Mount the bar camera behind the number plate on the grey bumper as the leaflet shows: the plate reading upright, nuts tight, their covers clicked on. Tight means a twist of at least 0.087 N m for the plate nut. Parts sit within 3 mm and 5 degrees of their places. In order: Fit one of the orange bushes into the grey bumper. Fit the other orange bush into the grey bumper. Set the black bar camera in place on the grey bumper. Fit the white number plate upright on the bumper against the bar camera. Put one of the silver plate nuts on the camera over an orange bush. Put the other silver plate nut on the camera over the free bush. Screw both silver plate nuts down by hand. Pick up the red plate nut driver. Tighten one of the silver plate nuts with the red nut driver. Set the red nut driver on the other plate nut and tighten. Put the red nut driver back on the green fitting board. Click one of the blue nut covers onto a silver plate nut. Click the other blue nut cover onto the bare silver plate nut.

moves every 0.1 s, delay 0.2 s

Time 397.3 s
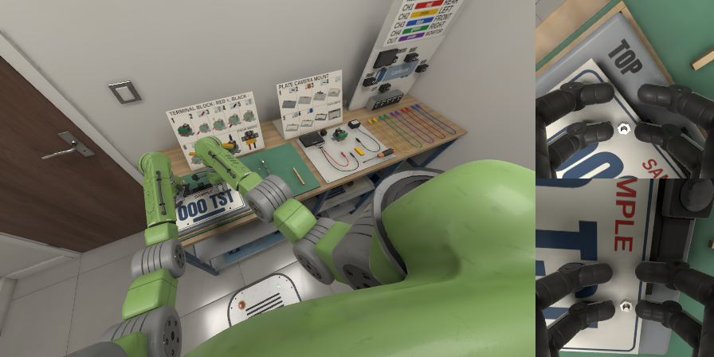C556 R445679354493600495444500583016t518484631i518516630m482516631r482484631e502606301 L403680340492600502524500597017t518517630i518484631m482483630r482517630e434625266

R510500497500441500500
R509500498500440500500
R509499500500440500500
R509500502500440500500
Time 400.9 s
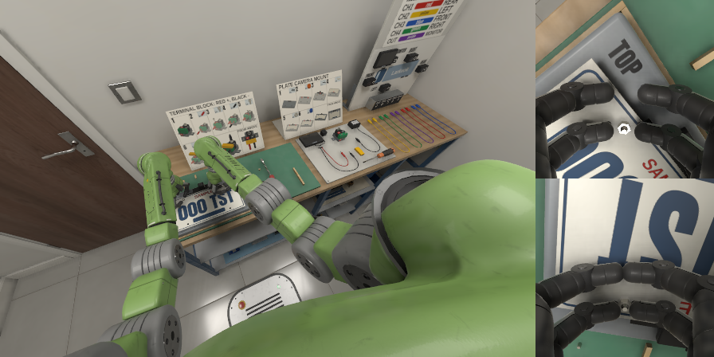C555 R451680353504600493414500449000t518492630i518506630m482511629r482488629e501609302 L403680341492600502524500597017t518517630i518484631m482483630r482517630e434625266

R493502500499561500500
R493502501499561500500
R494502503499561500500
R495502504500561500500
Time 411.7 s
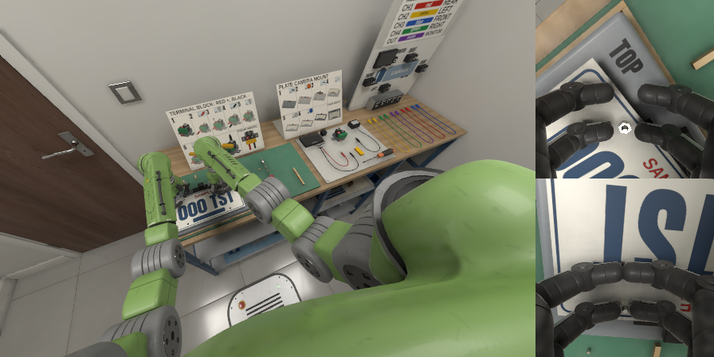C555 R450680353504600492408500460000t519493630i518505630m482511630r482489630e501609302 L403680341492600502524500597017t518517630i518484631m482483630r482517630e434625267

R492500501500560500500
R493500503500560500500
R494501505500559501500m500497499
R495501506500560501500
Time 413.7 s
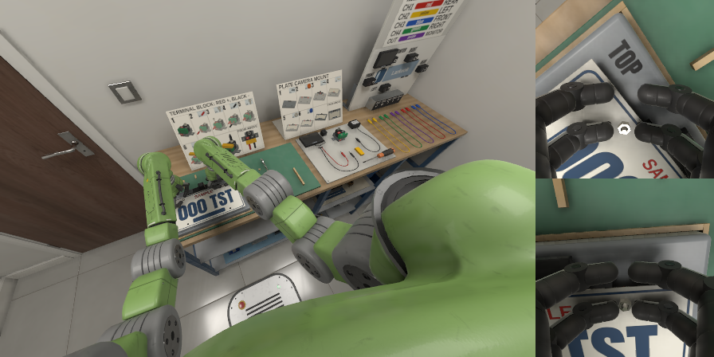C556 R447680361497600508594500535010t519486631i518512630m482514630r482486630e501600301 L403680340492600502524500597017t518517630i518484631m482483630r482517630e434625266

R498499497500476501500
R495499495500455500500
R495499494500443500500
R495499492500441500500
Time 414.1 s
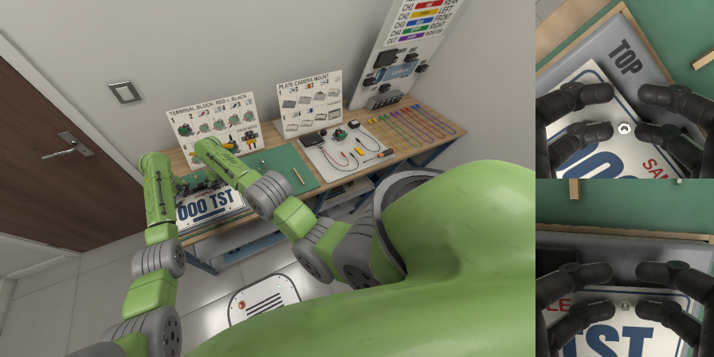C556 R446680361495600507583500555016t519484630i518516631m482516630r482484630e501601301 L403680340492600502524500597017t518517630i518484631m482483630r482517630e434625266

R498500491500440501500
R499499491500440501500
R501499491500441500500
R503499490500441500500
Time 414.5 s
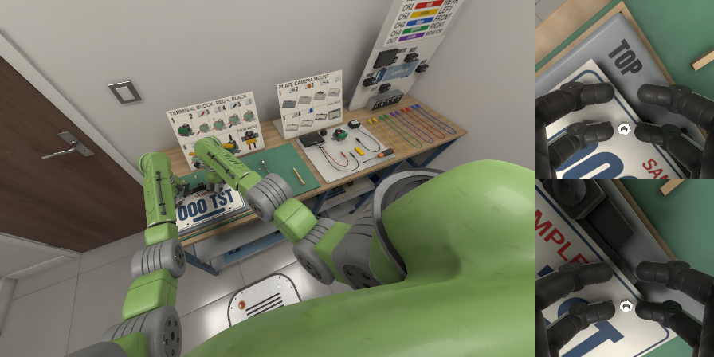C556 R444680357491600501514500599017t519484630i518517631m482516631r482484631e502604301 L403680340492600502524500597017t518517630i518484631m482483630r482517630e434625266

R505499491500440500500
R507500492499440500500
R507499494499440500500
R508499495500441500500
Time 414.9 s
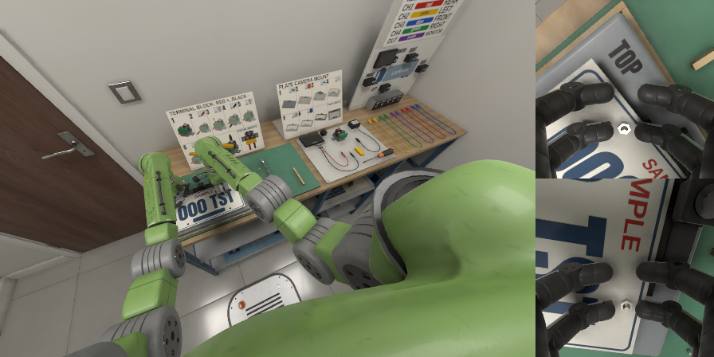C556 R445680354494600495435500576017t519484630i518517631m482516631r482484631e502606301 L403680340492600502524500597017t518517630i518484631m482483630r482517630e434625266

R509499496500441501500
R510500497500441500500
R510500500500440500500
R510500502500440500500
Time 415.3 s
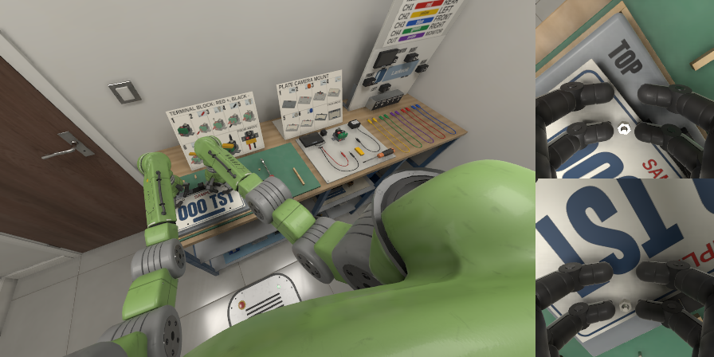C556 R448679352499600491400500502017t519484630i518517631m482516631r482484631e502608301 L403680340492600502524500597017t518517630i518484631m482483630r482517630e434625266

R509499504500440500500
R507499506500441500500
R505500507500441500500
R504500507500441500500
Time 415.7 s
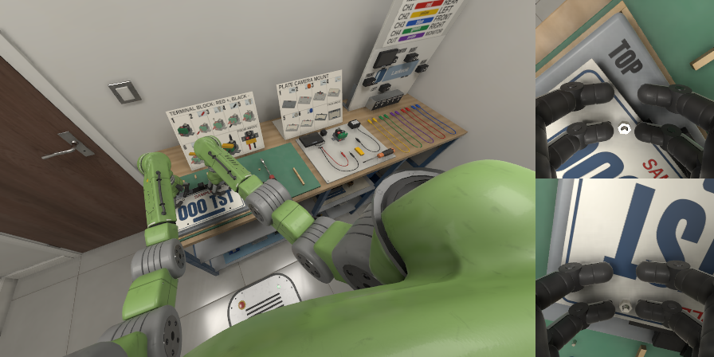C556 R452679354506600494433500426017t519484630i518517631m482516631r482484631e501611301 L403680340492600502524500597017t518517630i518484631m482483630r482517630e434625266

R503499507501440500500
R501499507501440500500
R499499508500441500500
R497500507500441500500
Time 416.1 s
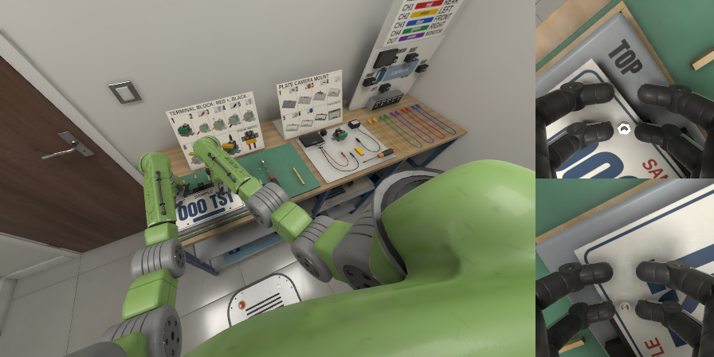C556 R453680357509600500511500401017t519484630i518517631m482516631r482484630e501614301 L403680340492600502524500597017t518517630i518484631m482483630r482517630e434625266

R495500506500440501500
R494500504501444501500t500503500i500497500m500497500r500503500
R497501502501464500500t500506500i500495500m500495500r500505500
Ri500495500
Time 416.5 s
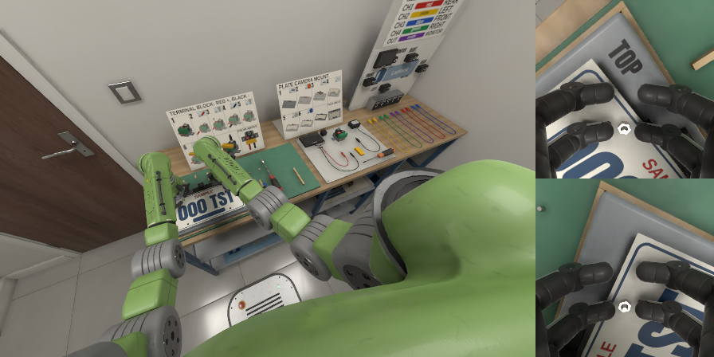C556 R451680361505600506581499442017t519484630i518517631m482516631r482484630e502618301 L403680340492600502524500597017t518517630i518484631m482483630r482517630e434625266

R501502499500497500500t500504500i500495500m500495500r500505500
Rt500503500i500495500m500496500r500499500
Rt500503500i500495500m500500501
Rt500503500i500495500
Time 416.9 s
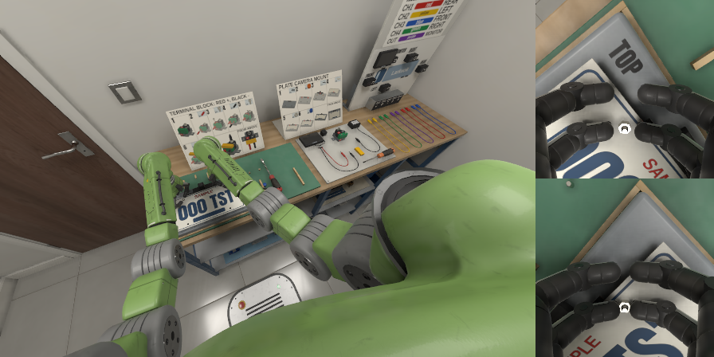C555 R450680361504600508592500462005t519490630i518511631m482511630r482488630e502619301 L403680341492600502524500597017t518517630i518484631m482483630r482517630e434625266

R501501499500505500500t500504500i500495500
R503501497500524500500t500499500i500499500m500500501
R506501495500546500500t500501498i500497497m500497499r500503499
R507501492500558500500t500500498i500497497
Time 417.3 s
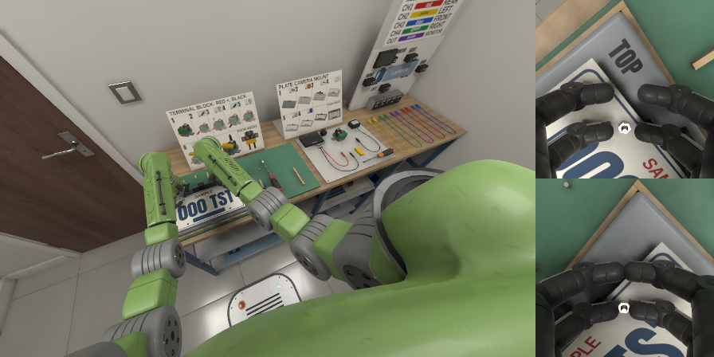C555 R451680361504600507590500457000t519493631i518506632m482511630r482487630e502619301 L403680341492600502524500597017t518517630i518484631m482483630r482517630e434625267

R506501491500561500500t500502498i500496497m500495498r500505498
R504501490500561499500t500501500i500498499m500498500r500501500
R502501490500561499500m500498500r500501500
R500501490500561499500
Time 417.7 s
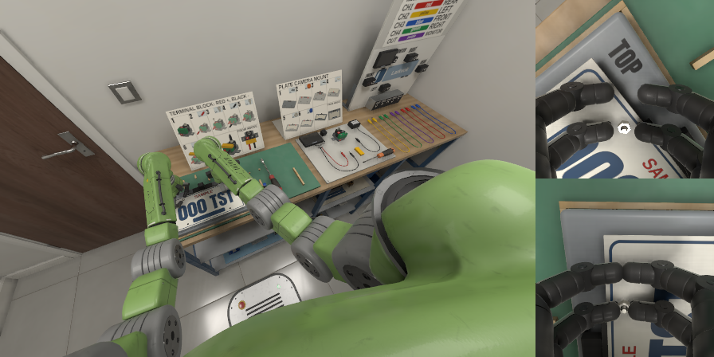C555 R453680358508600503533500406000t519492630i518505630m482510629r482488629e502617301 L403680341492600502524500597017t518517630i518484631m482483630r482517630e434625267

R499501491500561500500
R497501491499561500500
R496501492499561500500
R495501494499562499500
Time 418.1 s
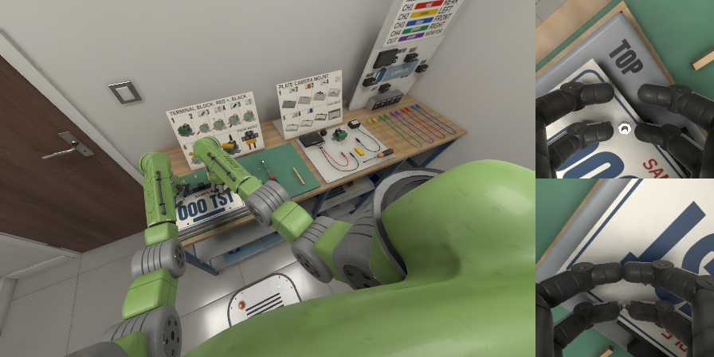C555 R452680355507600496451500413000t519492630i518506630m482510629r482488629e501612301 L403680341492600502524500597017t518517630i518484631m482483630r482517630e434625267

R494501495499561499500
R493501496500561500500
R493501498500561500500
R493501500499561500500
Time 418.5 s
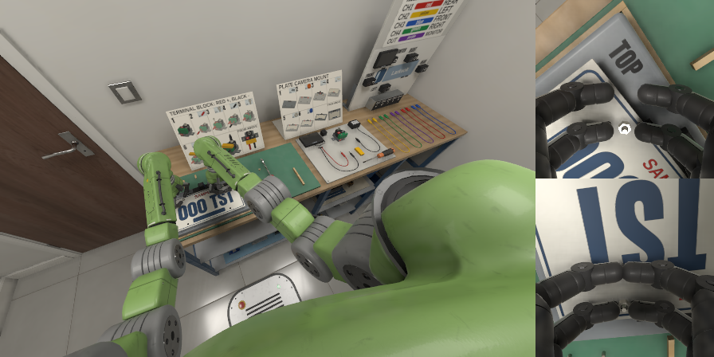C555 R449680353502600492402500479000t519492630i518506630m482510630r482488629e501608302 L403680341492600502524500597017t518517630i518484631m482483630r482517630e434625267

R494501502499561500500
R495501504499561500500
R496501506500561500500
R498501507500561500500
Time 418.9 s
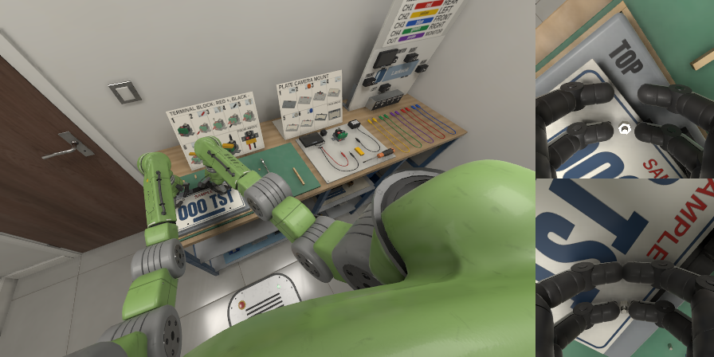C555 R445680353495600493420500559000t519492630i518506630m482510630r482488630e501604302 L403680341492600502524500597017t518517630i518484631m482483630r482517630e434625267

R499501507500561500500
R501501507500561500500
R503501507500561500500
R504502507500561501500
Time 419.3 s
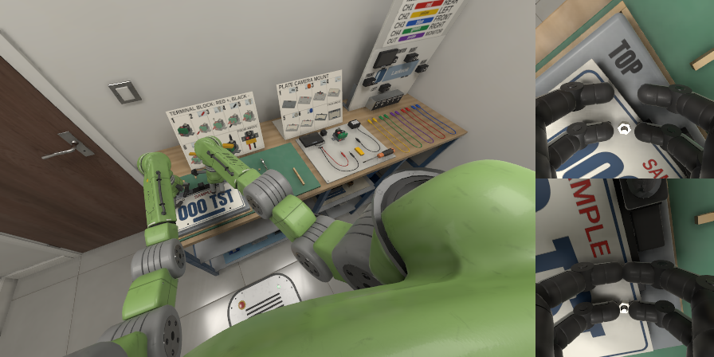C556 R444680357492600499491500600000t519492630i518506630m482510630r482488629e501601302 L403680340492600502524500597017t518517630i518484631m482483630r482517630e434625266

R506502506500561500500
R508501505500561500500
R508501503500557500500
R505501501500538500500
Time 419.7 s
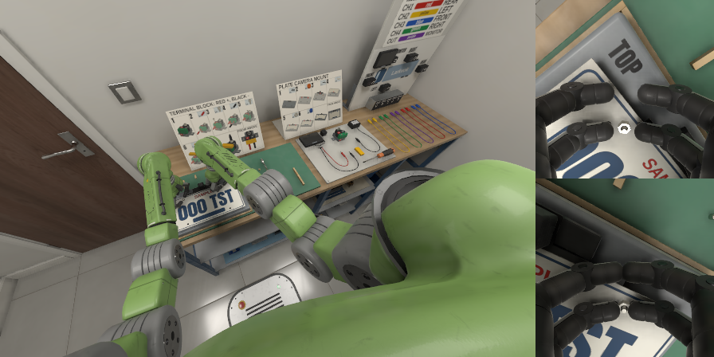C556 R445680360494600505569500572000t519492630i518506630m482510630r482488629e501601302 L403680340492600502524500597017t518517630i518484631m482483630r482517630e434625266

hold
R501500499501504500500t500498500i500501500m500499500r500501500
R501498498t500494500i500507500m500503500r500498500
Rt500492500i500510500m500506501r500496501e502525498
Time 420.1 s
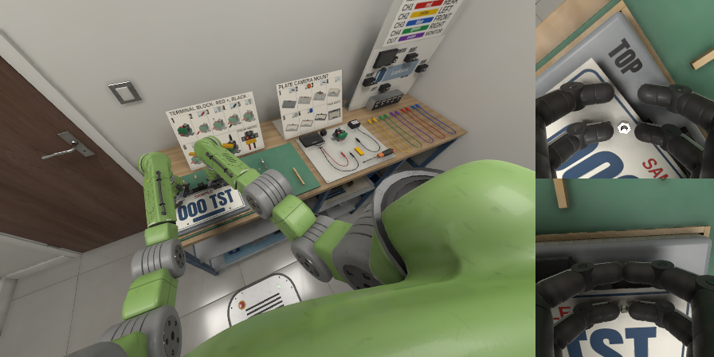C556 R447680361497600507593500537000t519492630i518506630m482510630r482488630e501600302 L403680340492600502524500597017t518517630i518484631m482483630r482517630e434625266

Ri500509501m500506501r500496501e501525499
Re501525500
R501499499500496500500
R498499497500477500500i500501500
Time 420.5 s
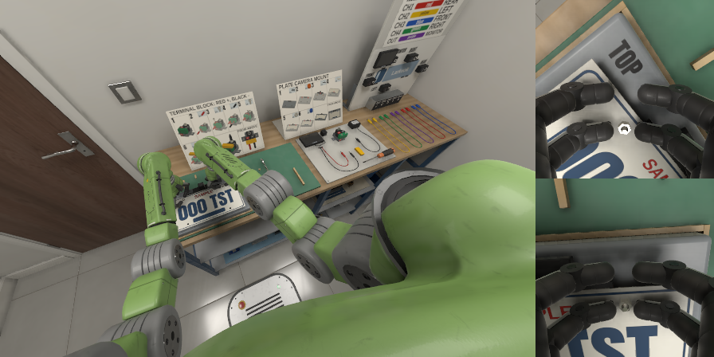C556 R447680361497600508593500536014t519485630i518515630m482515630r482484630e501601301 L403680340492600502524500597017t518517630i518484631m482483630r482517630e434625266

R495499495500455500500
R495499493500443500500
R496499492500441501500
R498499492499441501500
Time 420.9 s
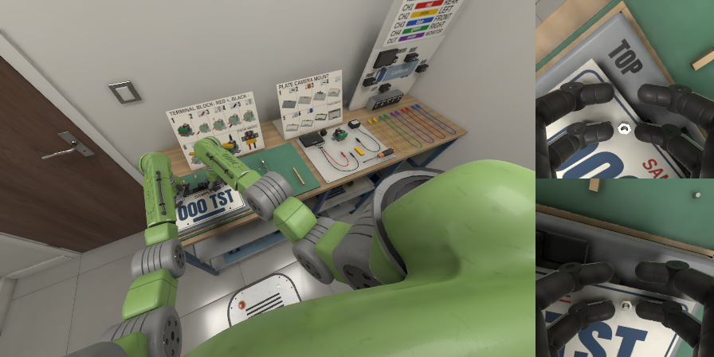C556 R445679360494600506570500571016t519484630i518516631m482517631r482484631e501602301 L403680340492600502524500597017t518517630i518484631m482483630r482517630e434625266

R499500491500440500500
R501499491500440500500
R503500490500440500500
R505499491500440501500
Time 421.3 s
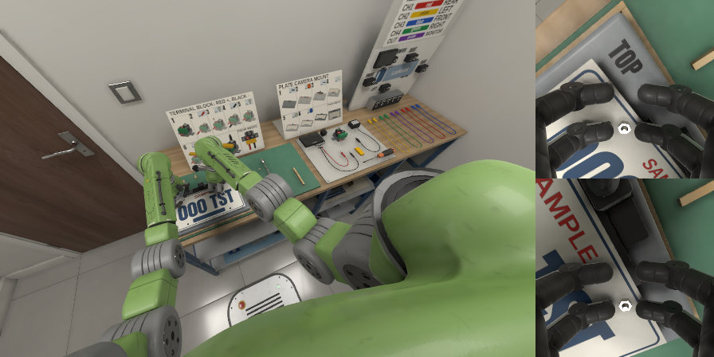C556 R444680357492600499493500600016t519484630i518516631m482517631r482484631e502604301 L403680340492600502524500597017t518517630i518484631m482483630r482517630e434625266

R506500492499440500500
R508499493499441500500
R508499495500441500500
R510500497500441500500
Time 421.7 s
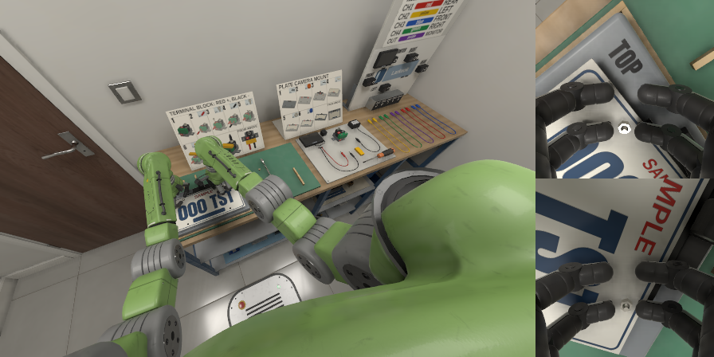C556 R446679353495600493421500561016t519484630i518516631m482517631r482484631e502606301 L403680340492600502524500597017t518517630i518484631m482483630r482517630e434625266

R510500498500440500500
R510499500500440500500
R509500501500441500500
R508499504500441500500
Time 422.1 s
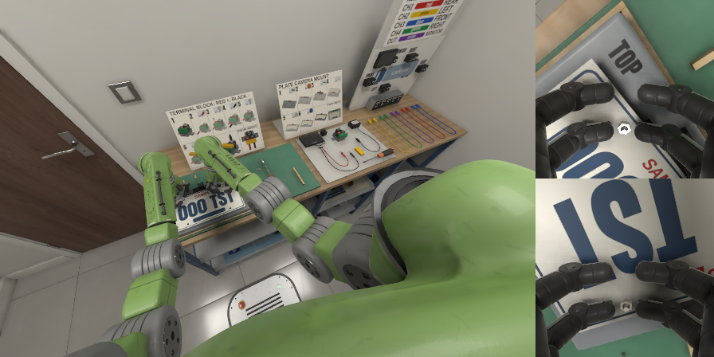C556 R450680352502600491402500481016t519484630i518516631m482517631r482483631e501608302 L403680340492600502524500597017t518517630i518484631m482483630r482517630e434625266

R507499505500440500500
R506500507500440500500
R504500507500440500500
R503499508500441500500
